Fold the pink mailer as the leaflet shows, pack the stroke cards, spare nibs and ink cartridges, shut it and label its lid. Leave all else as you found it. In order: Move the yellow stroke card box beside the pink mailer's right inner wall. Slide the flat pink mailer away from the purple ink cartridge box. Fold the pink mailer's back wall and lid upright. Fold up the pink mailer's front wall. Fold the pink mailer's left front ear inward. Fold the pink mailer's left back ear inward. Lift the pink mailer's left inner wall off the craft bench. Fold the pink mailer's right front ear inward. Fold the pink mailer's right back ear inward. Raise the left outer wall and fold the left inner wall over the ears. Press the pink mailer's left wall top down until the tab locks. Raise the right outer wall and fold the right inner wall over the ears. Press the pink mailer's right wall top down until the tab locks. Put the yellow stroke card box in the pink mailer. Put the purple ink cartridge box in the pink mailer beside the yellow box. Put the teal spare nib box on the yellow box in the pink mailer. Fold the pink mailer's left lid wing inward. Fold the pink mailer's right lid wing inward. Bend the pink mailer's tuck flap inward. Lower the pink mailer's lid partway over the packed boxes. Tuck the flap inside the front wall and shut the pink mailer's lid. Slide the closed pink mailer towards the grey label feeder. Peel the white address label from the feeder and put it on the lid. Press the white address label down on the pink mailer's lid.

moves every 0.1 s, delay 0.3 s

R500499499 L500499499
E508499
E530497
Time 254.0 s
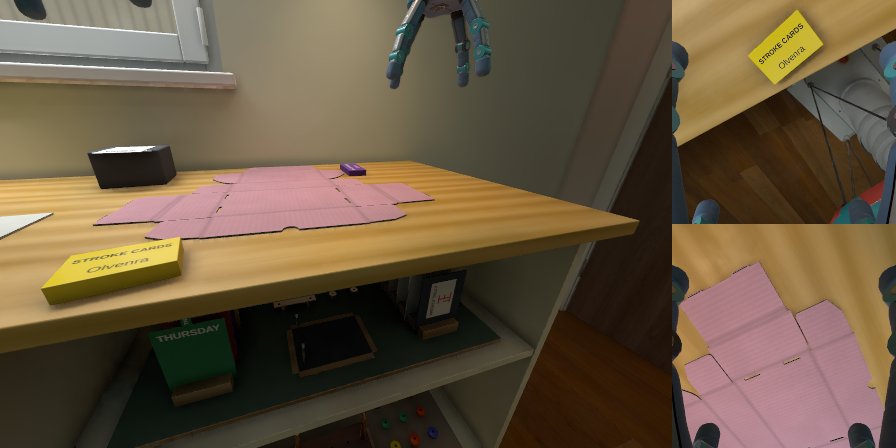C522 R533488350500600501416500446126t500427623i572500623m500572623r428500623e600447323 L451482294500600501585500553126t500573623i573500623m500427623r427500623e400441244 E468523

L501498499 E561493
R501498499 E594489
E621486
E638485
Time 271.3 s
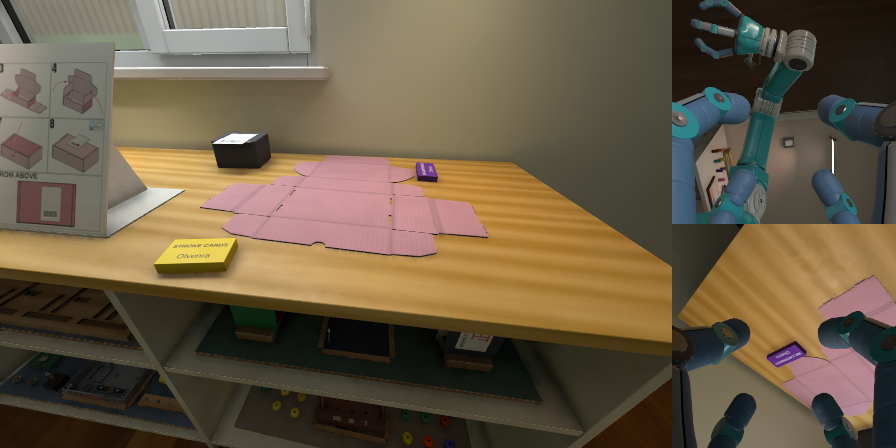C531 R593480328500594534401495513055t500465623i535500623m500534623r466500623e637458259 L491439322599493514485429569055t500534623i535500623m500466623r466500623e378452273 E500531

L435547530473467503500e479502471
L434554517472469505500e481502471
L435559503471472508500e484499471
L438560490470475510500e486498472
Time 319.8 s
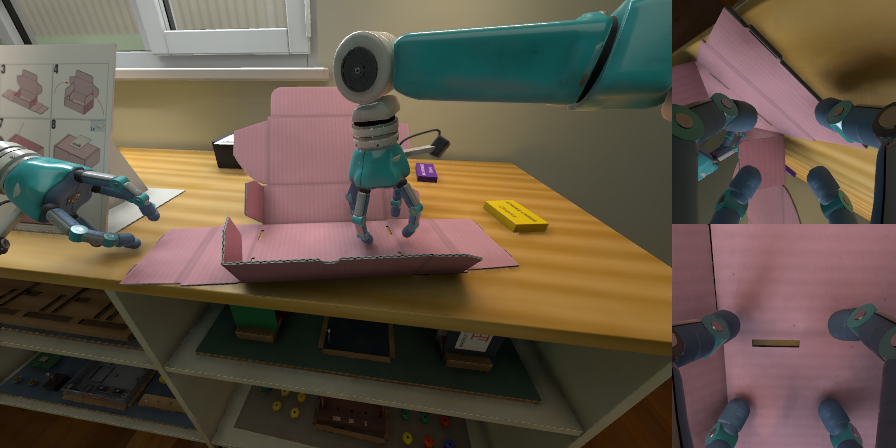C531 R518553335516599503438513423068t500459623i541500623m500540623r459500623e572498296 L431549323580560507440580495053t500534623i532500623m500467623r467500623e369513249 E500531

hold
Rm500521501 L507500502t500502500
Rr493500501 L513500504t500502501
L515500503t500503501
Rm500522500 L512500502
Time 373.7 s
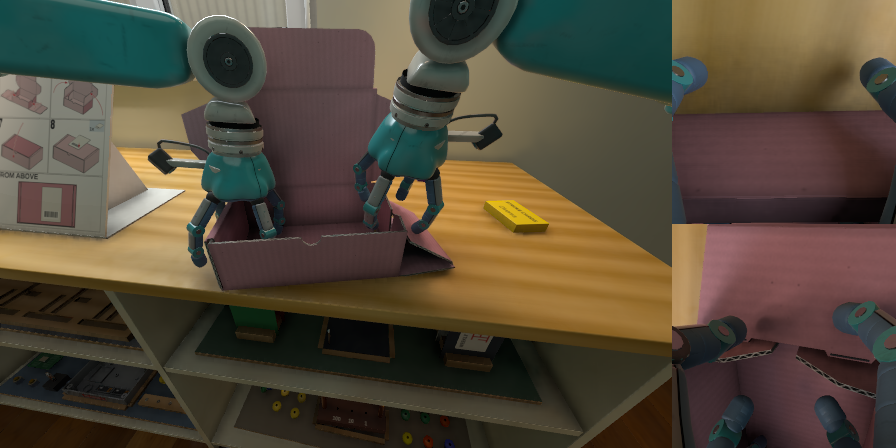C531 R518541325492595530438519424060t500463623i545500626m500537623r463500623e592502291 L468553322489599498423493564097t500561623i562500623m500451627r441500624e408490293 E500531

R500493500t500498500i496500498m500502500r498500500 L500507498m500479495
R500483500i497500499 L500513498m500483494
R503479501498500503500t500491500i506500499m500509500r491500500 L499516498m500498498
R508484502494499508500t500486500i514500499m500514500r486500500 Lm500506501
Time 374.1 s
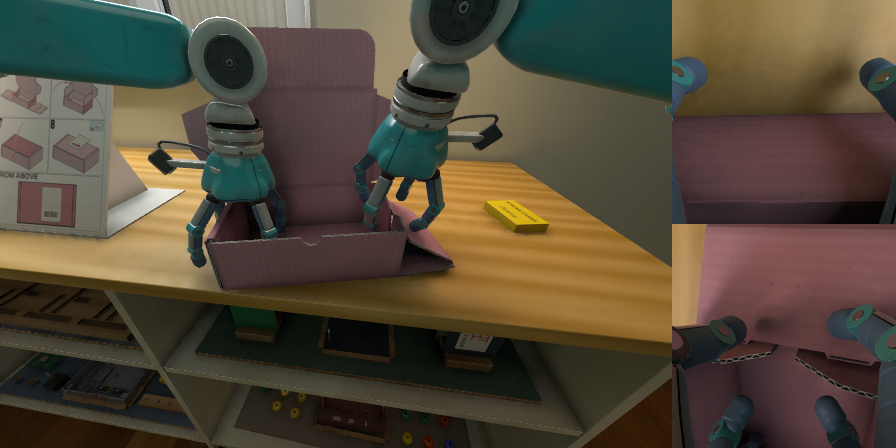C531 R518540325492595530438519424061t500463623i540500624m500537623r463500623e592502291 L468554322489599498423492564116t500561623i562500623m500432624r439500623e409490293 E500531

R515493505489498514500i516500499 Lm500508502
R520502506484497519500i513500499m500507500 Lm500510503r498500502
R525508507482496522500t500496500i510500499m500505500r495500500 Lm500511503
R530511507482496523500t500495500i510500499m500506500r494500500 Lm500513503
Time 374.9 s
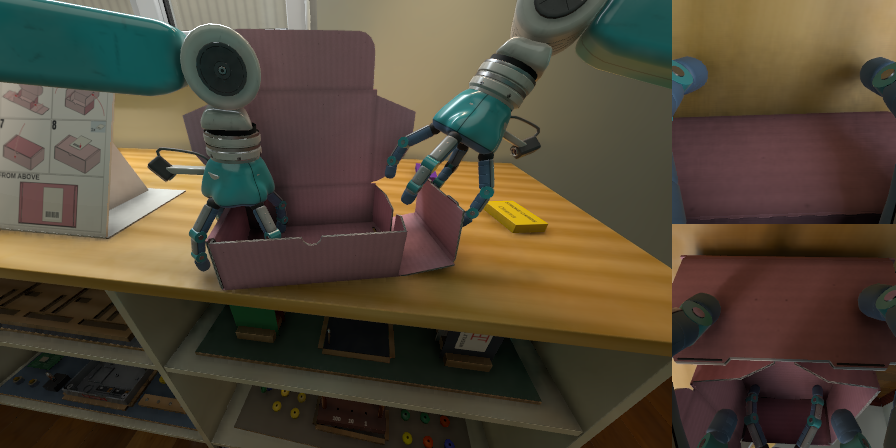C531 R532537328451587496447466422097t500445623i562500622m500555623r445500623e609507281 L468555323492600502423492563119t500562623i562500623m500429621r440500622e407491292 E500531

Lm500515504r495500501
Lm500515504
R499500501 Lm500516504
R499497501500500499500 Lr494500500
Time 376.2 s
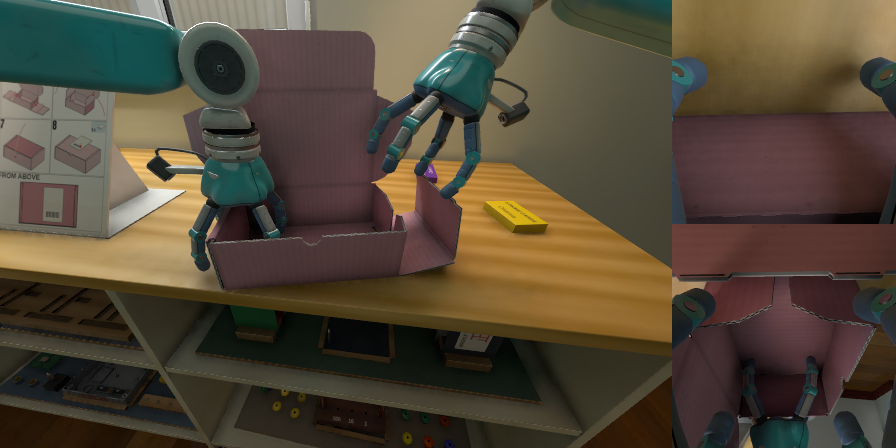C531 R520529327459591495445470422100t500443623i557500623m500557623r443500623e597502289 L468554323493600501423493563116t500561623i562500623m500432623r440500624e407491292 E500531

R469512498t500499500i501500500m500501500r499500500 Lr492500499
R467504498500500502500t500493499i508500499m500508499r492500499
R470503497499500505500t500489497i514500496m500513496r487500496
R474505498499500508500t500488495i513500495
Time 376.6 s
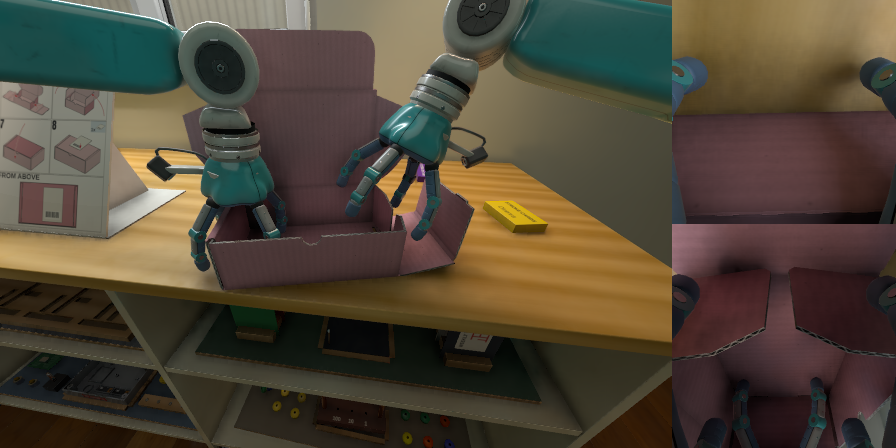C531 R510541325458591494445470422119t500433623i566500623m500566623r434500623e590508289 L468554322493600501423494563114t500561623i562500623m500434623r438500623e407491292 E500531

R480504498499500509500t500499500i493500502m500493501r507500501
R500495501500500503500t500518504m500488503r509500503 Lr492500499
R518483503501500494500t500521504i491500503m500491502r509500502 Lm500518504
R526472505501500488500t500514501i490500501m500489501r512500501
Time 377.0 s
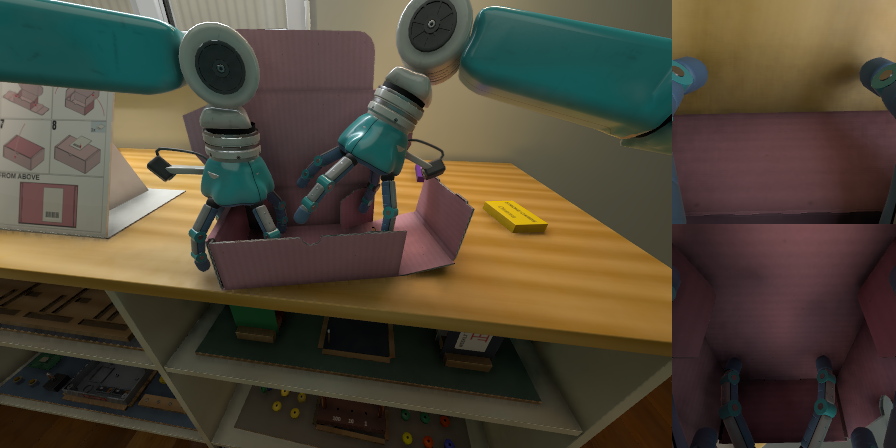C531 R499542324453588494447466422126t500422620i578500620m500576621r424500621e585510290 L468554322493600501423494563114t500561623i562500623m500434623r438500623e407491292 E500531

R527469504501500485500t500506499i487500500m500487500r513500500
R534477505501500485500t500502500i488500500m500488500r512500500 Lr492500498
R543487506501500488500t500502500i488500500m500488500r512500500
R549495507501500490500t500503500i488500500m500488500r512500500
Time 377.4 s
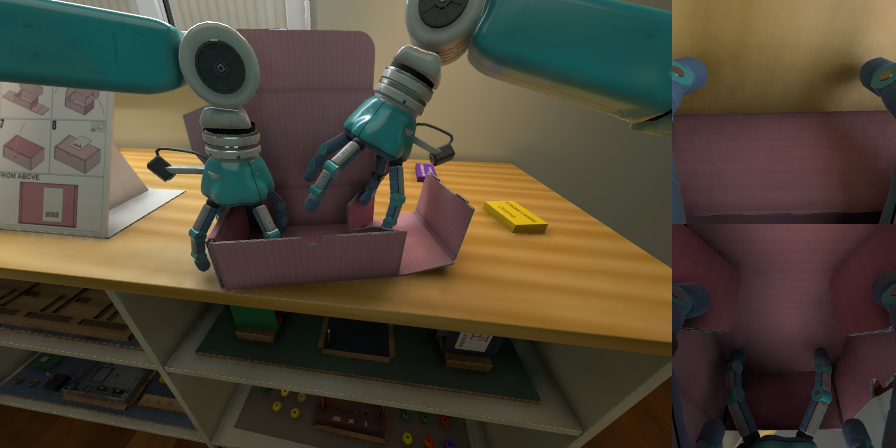C531 R506534325461592495444472422107t500441623i564500623m500562623r438500623e587502293 L468554322493600500423494563114t500561623i562500623m500434623r438500623e407491292 E500531

R550499507501499492500t500504500i488500500m500488500r512500500
R551502506501500497500t500507500i488500500m500488500r512500500
R551505505501500502500t500509500i488500500m500490500r511500500 Lm500517503
R547515504502500507500t500510500i495500500m500495500r505500500 Lr494500499
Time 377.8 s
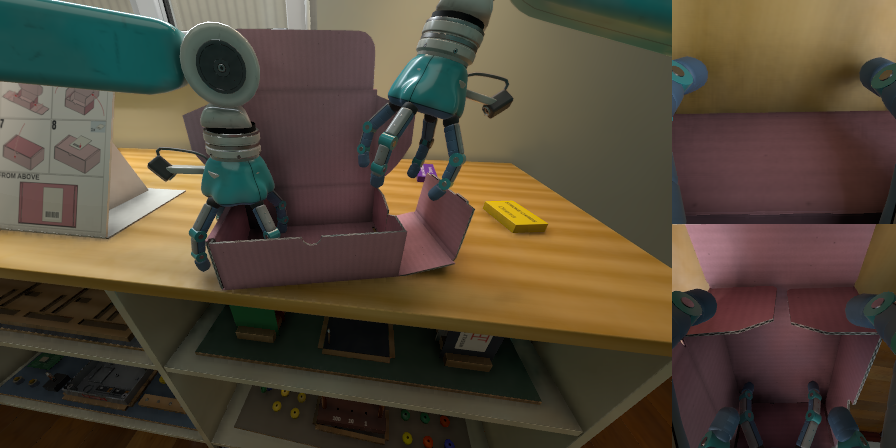C531 R522529327476597497440483422091t500444623i551500623m500548623r451500623e595497292 L468554322493600499423495563113t500561623i562500623m500435623r437500623e407491292 E500531

R539525503502501510500t500510500i495500500m500496500r504500500
R522537501501501508500t500511500m500498500 Lr494500500
R506543501500500505500t500513498i479500494m500479494r521500494 Lr495500500
R499535500t500525491i461500482m500466485r538500482 L497514499m500516503
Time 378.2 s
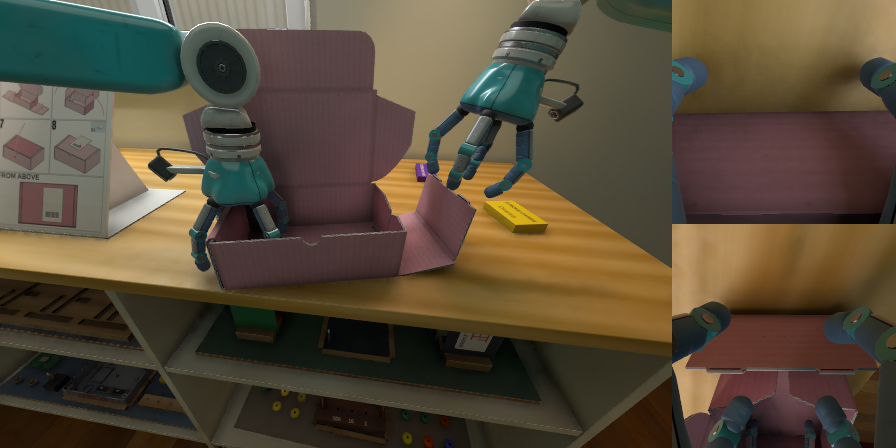C531 R544533329474597500441484421069t500454623i538500623m500537623r463500623e612498283 L468555322493600499423495563113t500561623i562500623m500435623r437500622e407491292 E500531

Rt500501500i503500501m500511505r496500501 Lm500515503r497500500
Rm500522507 Lr498500501
Ri523500507m500529509r476500508 Lm500515503
Ri510500502m500511502r489500502 Lm500514503r499500501
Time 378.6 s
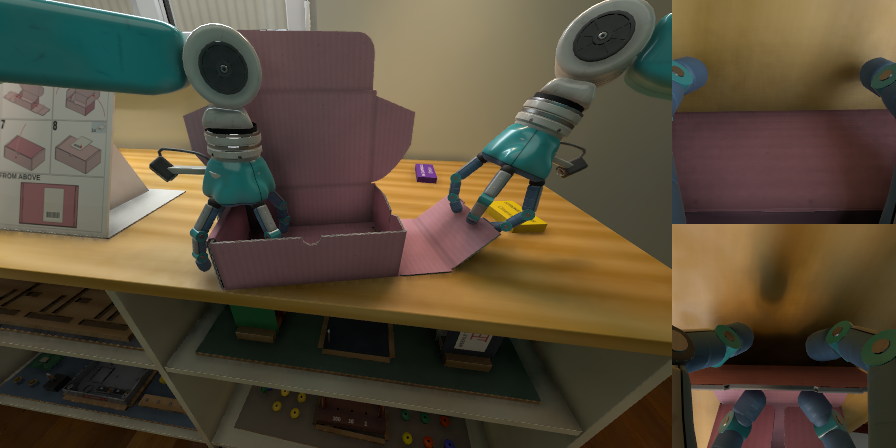C531 R550548329465594500442479421022t500477619i514500616m500512615r488500615e617506276 L468554322493600499423495564112t500561623i562500623m500436623r436500622e407491292 E500531

Rt500498501m500501500r497500500
hold
Lr500500501
R494501501499500500500t500491500i508500500m500507500r491500500 Lm500513503
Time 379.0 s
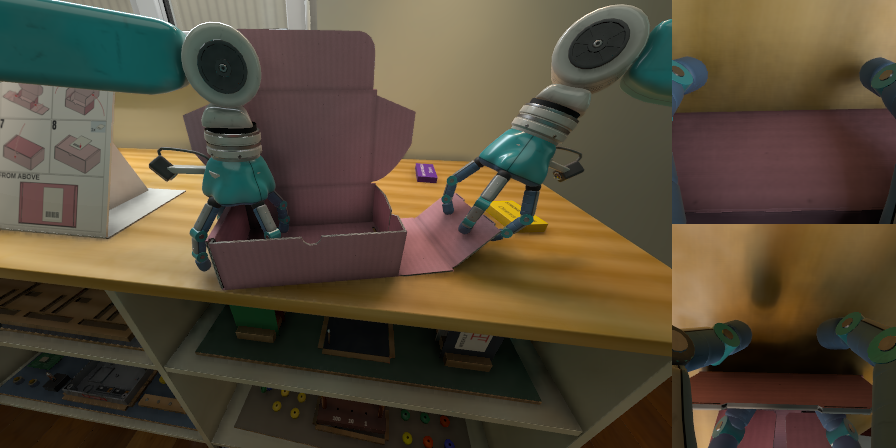C531 R550548329466594500442479421058t500466623i535500623m500538624r466500623e617506276 L468554322493600499423495564112t500561623i562500623m500436623r436500623e407491292 E500531

R485502501498499500500t500483500i517500500m500516500r483500500 Lr501500501
R479502501497499499500t500477500i523500500m500523500r476500500
R477501501497500499500t500479500i525500500m500524500r475500500 Lr502500501
R476501500497500500500t500484499i517500499m500517499 Lm500512503
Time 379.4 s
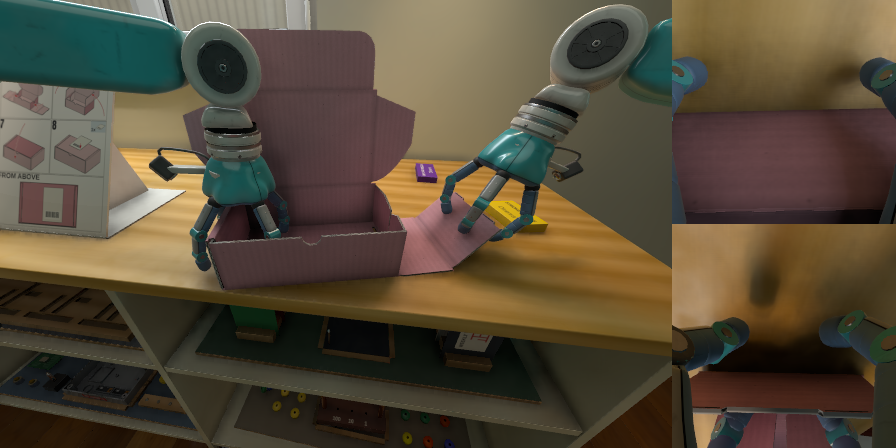C531 R548548329466594499442479421066t500460624i539500624m500539624r461500623e614507278 L468554322493600500423495564112t500561623i562500623m500435623r436500623e407491292 E500531

R477501499 L497514499499500506500r503500501
R478500498
R479498498t500499500
R481496499501500498500 L497514498r504500501
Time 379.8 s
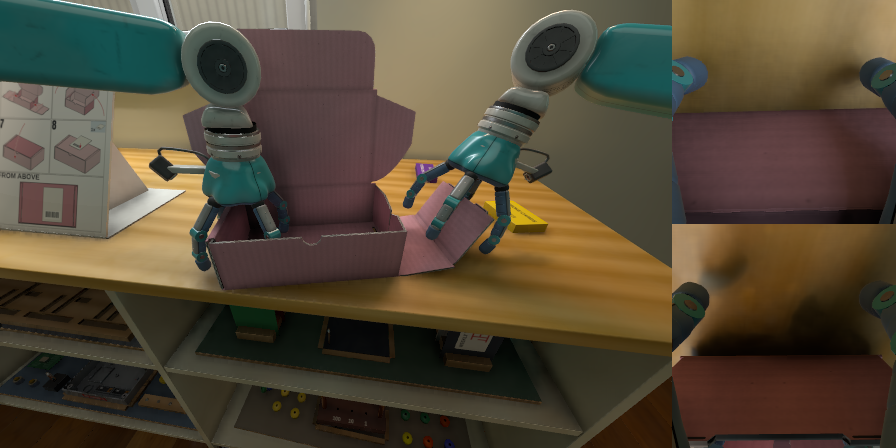C531 R538549329467594495443476422116t500435623i565500624m500565624r435500624e607508282 L468554322493600500423495564113t500561623i562500623m500435623r436500623e407491292 E500531

R483494499501500494500 Lm500512502
R484492499501500491500 Lm500511502
R485492499501500488500 Lr505500501
R485492499501500488500 Lm500511503
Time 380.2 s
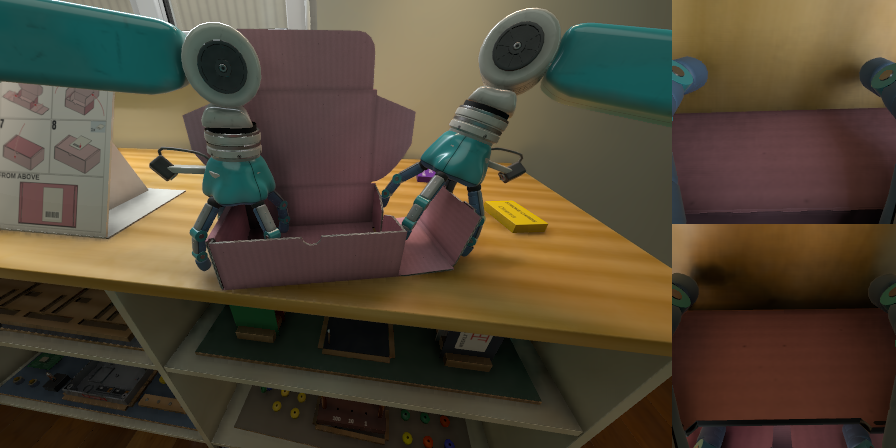C531 R529548328469595496442478422120t500433623i567500623m500566623r434500624e601507286 L468554322493600499424495564113t500561623i562500623m500435623r436500623e407491292 E500531

R484492499501500490500r498500499 Lr506500502
R488494499501500493500m500503499
R493497500t500502500i498500501r497500499 Lr507500502
Lm500510503r507500503
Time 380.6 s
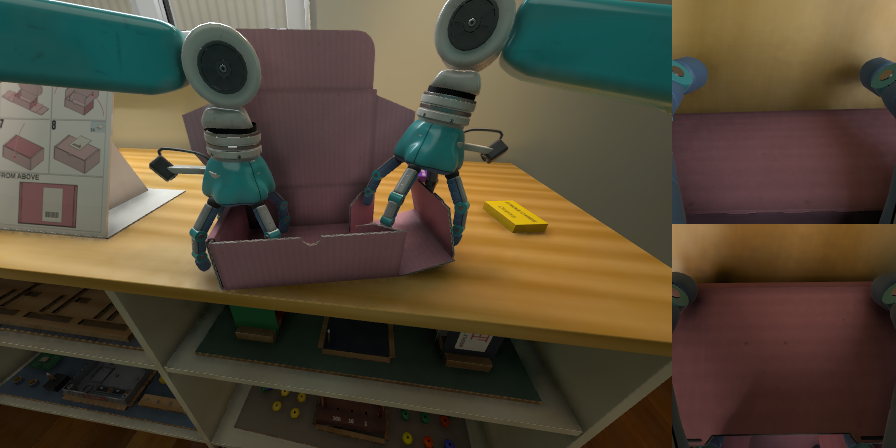C531 R524545327484599498439488421119t500432623i568500623m500565624r435500624e594503290 L468555322493600499424495564113t500561623i562500623m500435623r436500622e407491292 E500531

R498500500499499501500m500503499r496500499 Lr508500503
Rt500503501i497500501
hold
Ri497500501m500503499 Lr509500502
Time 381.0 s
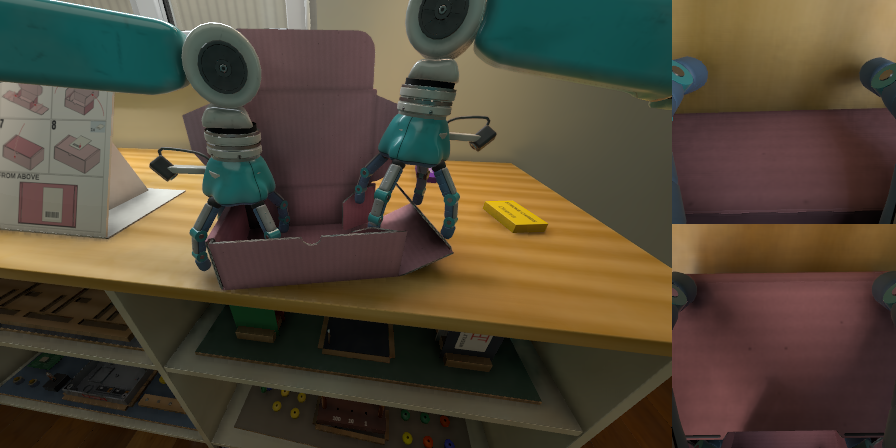C531 R522543327491600499438494422120t500432622i568500623m500566623r434500623e589501292 L468555322493600499424495564113t500561623i562500623m500435623r436500622e407491292 E500531

Rr497500499
R503502501500500504500i497500501 Lm500509503r510500503
R511505502499500508500i496500501
R516510502498500513500t500504501
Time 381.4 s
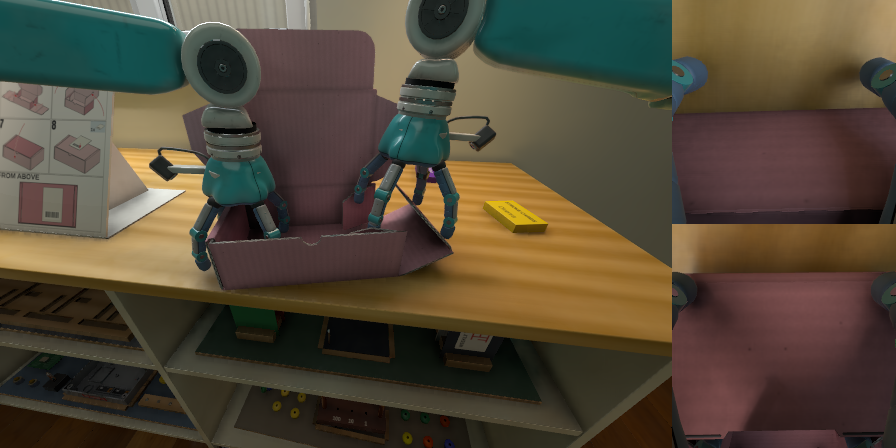C531 R522543327491600498439493421121t500432623i568500623m500566623r433500623e589501292 L468554322493600500424495564113t500561623i562500623m500435623r436500623e407491292 E500531

R514515502498500517500t500503501 Lr511500503
R506511501498500513500m500501500 Lr511500502
R494500500r499500499
R486492499t500496501i504500501m500507500r494500500 Lm500508502r512500502
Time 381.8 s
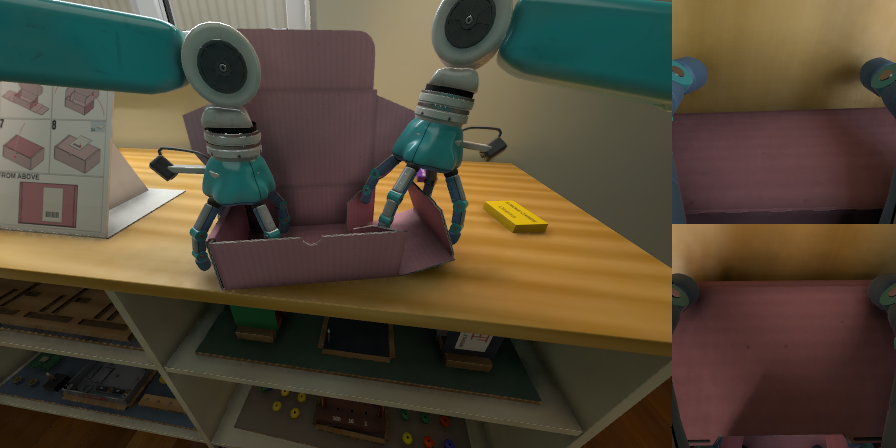C531 R526546327480598497440485422121t500434623i567500623m500568623r432500623e596504289 L468554322493600500424495565113t500561623i562500623m500435624r436500623e407491292 E500531

R483489499500500499500t500495500r492500499
R483487499t500496500i504500500m500508499
R484486499500499502500r495500499
R485485499500499507500t500497499i503500499m500506497r494500498 Lr513500502
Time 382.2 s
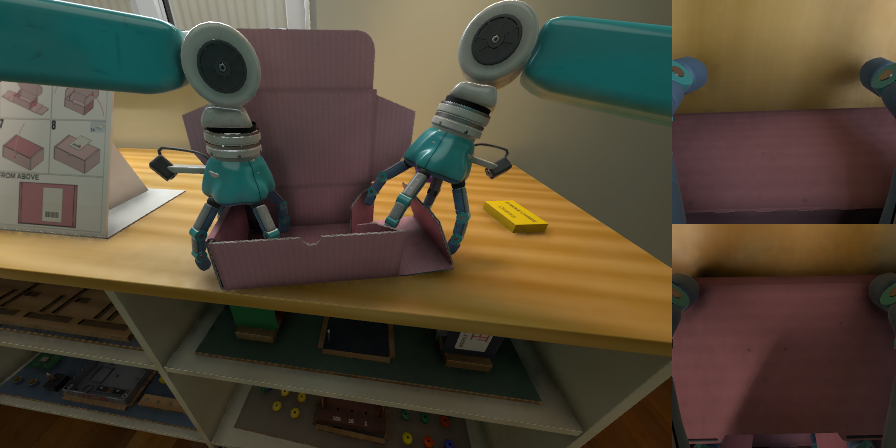C531 R524546327470595496441478422125t500431624i569500624m500570624r430500623e597507287 L468554322493600500424495565113t500561623i562500623m500435624r437500623e407491292 E500531

R488485500499500513500i503500499m500503498
R491485500497500519500m500499500r501500500 Lm500508502r514500502
R494484501497500524500m500497501r503500501
R493486500498500523500t500503501i498500501r503500501 Lm500507502r514500503
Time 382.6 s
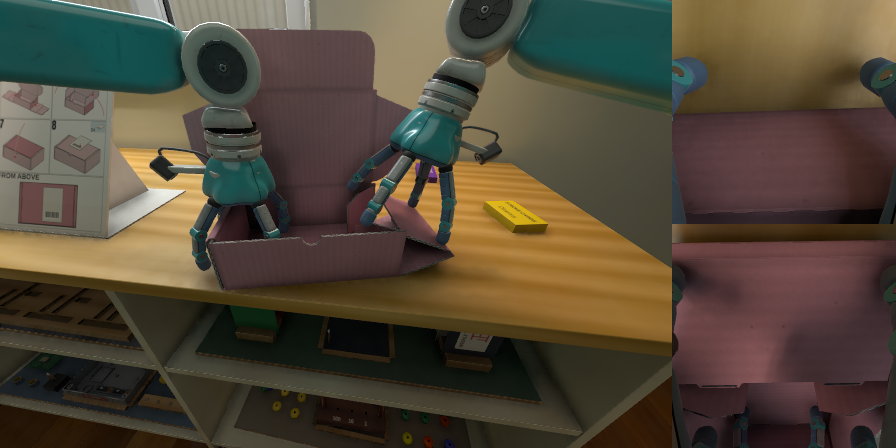C531 R519540326464593496443475422126t500424622i575500622m500576622r423500622e596507288 L468554323493600500424495565113t500561623i562500623m500435623r437500623e407491292 E500531

R489489500498500519500 Lr515500503
R488493500498500513500t500504502i497500501
R493498500499500506500t500504502
Lr516500503
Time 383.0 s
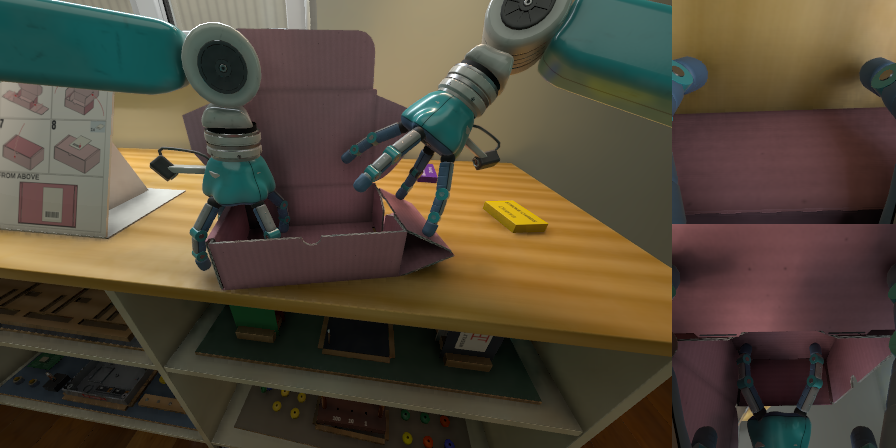C531 R515533326437577493454455423126t500423621i576500622m500574622r425500622e600513282 L468554323493600500424495565113t500561623i562500623m500435623r437500622e407491292 E500531

Rt500503502
hold
R509502501500499494500t500509501i491500500m500491501r509500501 Lr517500503
R526505503501499483500t500513500i488500500m500487501r513500501
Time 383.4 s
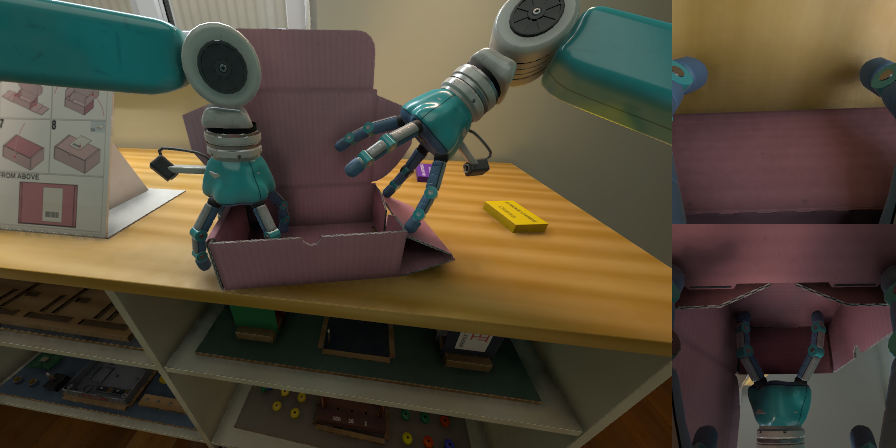C531 R512532326430571492458450424126t500426623i573500623m500574622r426500622e600515282 L468555323493600500424495565113t500561623i562500623m500435623r437500623e407491292 E500531

R537508505502500477500i488500500m500488500r512500500
R539511505502500477500t500508499i496500499m500491499r509500499 Lr518500503
R532517504502499484500t500505500i496500500m500497500r504500500 Lm500506503
R521524503t500505501i490500501m500491501r509500501
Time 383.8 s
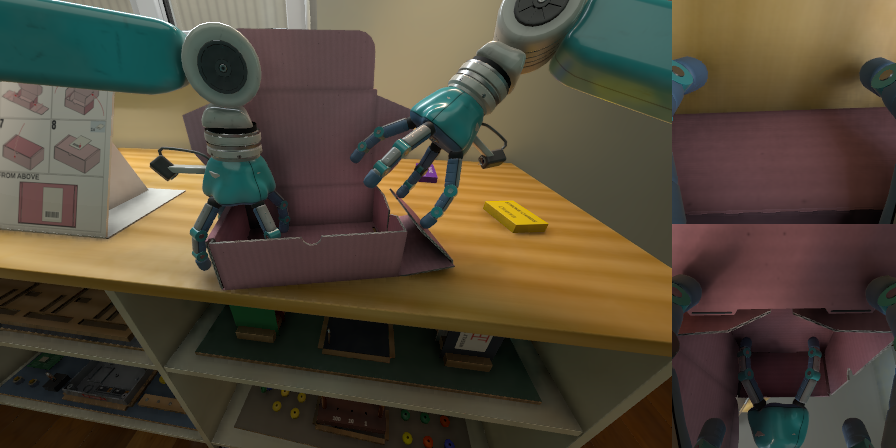C531 R523535327447585493449462423111t500438624i562500623m500562624r438500624e603509284 L468555323493600500424495565113t500561623i562500623m500435623r437500623e407491292 E500531

R510528501499500504500t500517502i465500498m500467498r532500498
R504527500498500513500t500497500i499500500m500500499r500500499 Lm500506502r519500503
R498520500499500513500t500496498i509500499m500509499r491500499
R491509500t500493498i517500499
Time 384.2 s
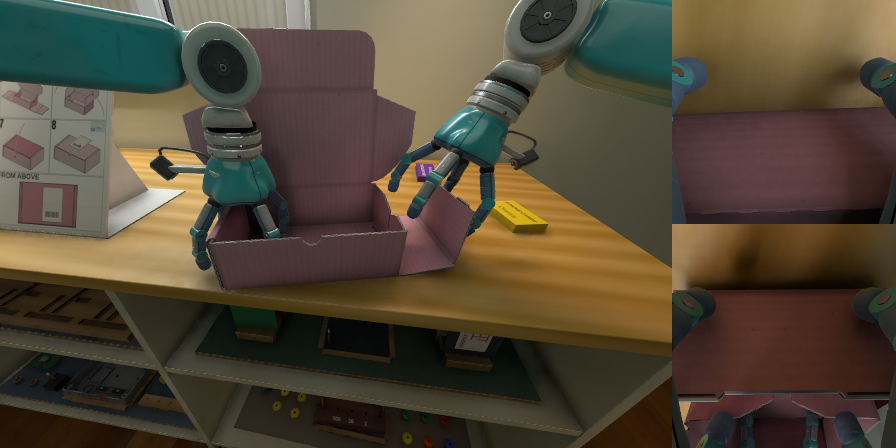C531 R533543328459591495445470422096t500444624i554500624m500554624r446500624e606507283 L468554323493600500424495565113t500561623i562500623m500435624r437500623e407491292 E500531

R486501500i508500499
R485500499499500501500 Lr520500503
R489500499t500499500
R491500499i498500500
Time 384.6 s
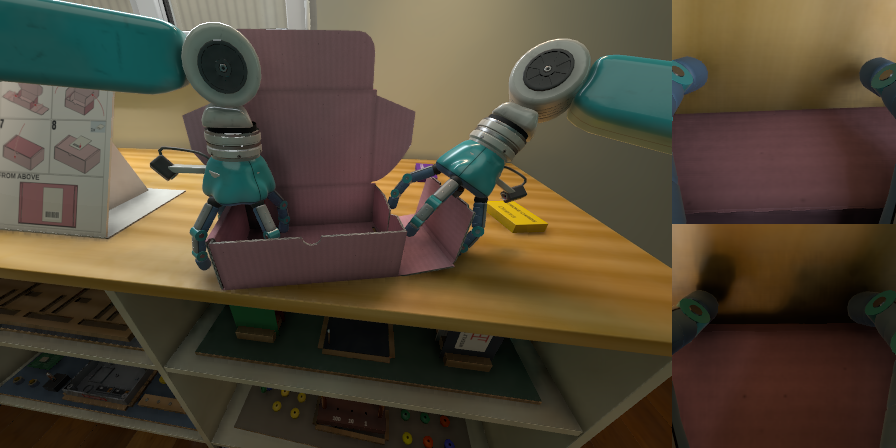C531 R530550328447585494450462422098t500444623i557500623m500556623r444500623e607515278 L468554323493600500424495565113t500561623i562500623m500435624r437500623e407491292 E500531

Lm500505501
Ri496500501 Lr521500503
Rt500502500
R494498499500500498500t500503501i495500502 Lr520500502
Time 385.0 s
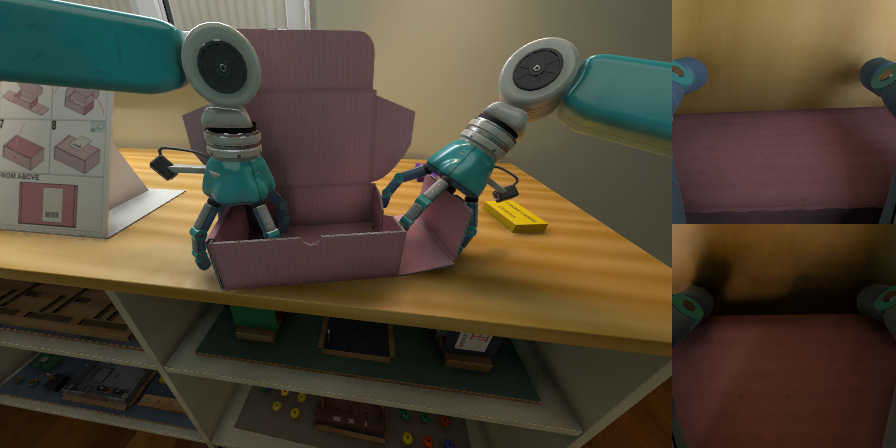C531 R528549328447585494449462423101t500441623i560500622m500556623r444500623e605515279 L468554323493600500424495565113t500561623i562500623m500435624r437500623e407491292 E500531

R493494499500500493500i494500501r498500500
R492490499500499490500i494500501
R489489499501499490500i494500501
R488490499501500489500t500503500i494500501m500501500
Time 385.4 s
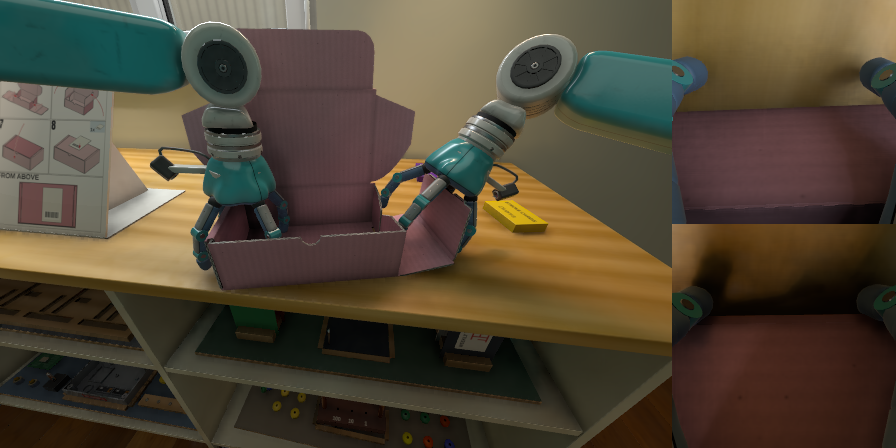C531 R528549328452588494447466423101t500442623i559500623m500556623r444500623e604513280 L468554323493600501424494565114t500561623i562500623m500434623r439500623e407491292 E500531

R487491499501500487500
R486492499501499487500i493500501
R485493498501499488500m500502500
R488495498501500491500
